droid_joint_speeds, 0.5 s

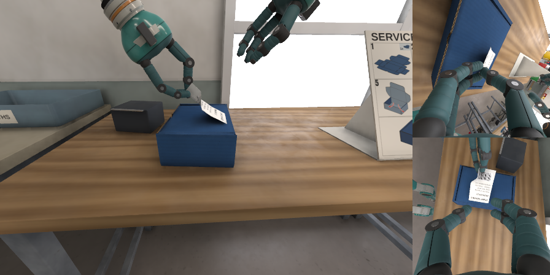R joints 92 63 -50 91 110 -76 39, 554 -99 214, 4 59 -81, 98 13 14, 34, tips 0 -26 145, 12 25 147, -12 25 146. L joints 120 63 -101 103 -69 35 -13, 551 39 143, 21 -54 -81, 30 -76 58, 0, tips 0 5 144, 12 -5 145, -12 -4 145. Torso joints 418. Base. Head -1 26. Camera 193 -1 200, 90 -1 -44, -2 -100 0

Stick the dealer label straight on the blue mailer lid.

[0.00, 0.00, 0.00, 0.00, 0.00, 0.00, 0.00, 0.73, 0.000, 0.000, 0.000, 0.000, 0.000, 0.000, 0.000, 0.000, 0.000, -0.01, 0.00, 0.00, 0.00, 0.00, 0.00, -0.01, 1.00, 0.000, 0.000, 0.000, 0.000, -0.002, 0.002, 0.000, 0.000, 0.000, 0.000, 0.000, 0.000, 0.000, 0.00, 0.00]
